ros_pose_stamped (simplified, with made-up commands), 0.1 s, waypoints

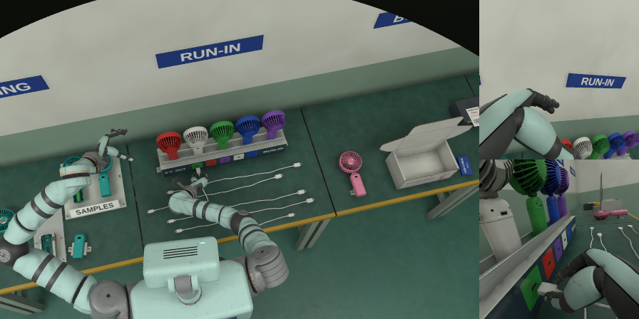R 549 -107 55, 80 -3 -59, -3 -100 1, 5, tips 13 26 104, 14 50 106, 5 38 53. L 460 98 598, 8 -80 -59, -99 -12 2, 81, tips 13 10 103, 18 -89 104, 3 -89 105. Base. Camera -215 -59 1894, 39 -11 -91, -23 -97 2
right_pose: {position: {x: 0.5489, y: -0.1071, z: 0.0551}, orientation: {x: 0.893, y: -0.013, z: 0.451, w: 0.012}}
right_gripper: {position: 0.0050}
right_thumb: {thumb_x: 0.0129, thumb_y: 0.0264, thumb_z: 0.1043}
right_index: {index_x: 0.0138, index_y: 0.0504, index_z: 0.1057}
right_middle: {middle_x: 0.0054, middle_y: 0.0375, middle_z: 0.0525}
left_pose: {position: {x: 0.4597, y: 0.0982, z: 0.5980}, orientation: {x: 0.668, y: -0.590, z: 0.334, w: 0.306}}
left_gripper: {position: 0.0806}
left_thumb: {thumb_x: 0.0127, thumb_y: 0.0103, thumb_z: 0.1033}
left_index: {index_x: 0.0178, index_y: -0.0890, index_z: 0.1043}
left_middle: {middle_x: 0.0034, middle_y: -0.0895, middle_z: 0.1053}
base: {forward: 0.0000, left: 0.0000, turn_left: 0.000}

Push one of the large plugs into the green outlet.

right_pose: {position: {x: 0.5443, y: -0.1070, z: 0.0558}, orientation: {x: 0.890, y: -0.019, z: 0.456, w: 0.010}}
right_gripper: {position: 0.0000}
right_thumb: {thumb_x: 0.0139, thumb_y: 0.0338, thumb_z: 0.1023}
right_index: {index_x: 0.0138, index_y: 0.0434, index_z: 0.1037}
right_middle: {middle_x: 0.0054, middle_y: 0.0376, middle_z: 0.0525}
left_pose: {position: {x: 0.4588, y: 0.0982, z: 0.5984}, orientation: {x: 0.669, y: -0.590, z: 0.333, w: 0.306}}
base: {forward: 0.0007, left: -0.0005, turn_left: 0.001}
